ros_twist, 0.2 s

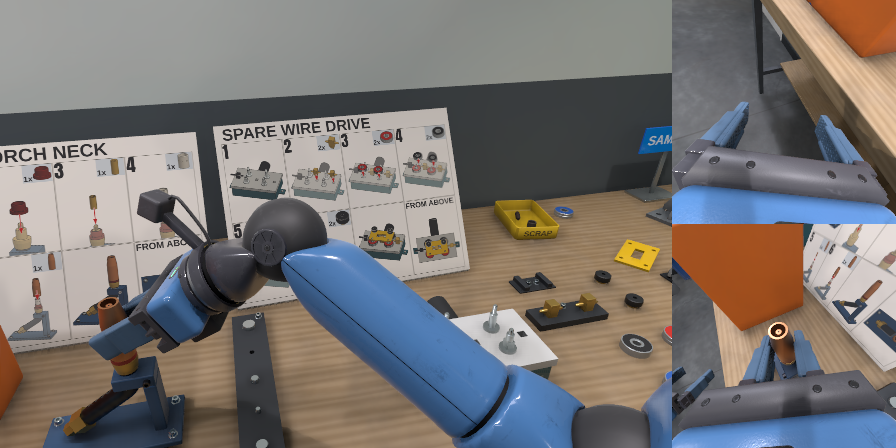R 619 160 151, 52 66 -54, 79 -62 0, 30. L 411 368 -19, 63 53 -57, 64 -77 0, 94. Base. Camera 177 168 479, 74 -48 -47, -54 -84 -1

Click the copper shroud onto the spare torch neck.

right_twist: {linear: {x: 0.000, y: 0.000, z: 0.000}, angular: {x: 0.00, y: 0.00, z: 0.00}}
right_gripper: {position: 0.044}
left_twist: {linear: {x: 0.000, y: 0.000, z: 0.000}, angular: {x: 0.00, y: 0.00, z: 0.00}}
left_gripper: {position: 0.094}
cmd_vel: {linear: {x: 0.000, y: 0.000}, angular: {z: 0.00}}
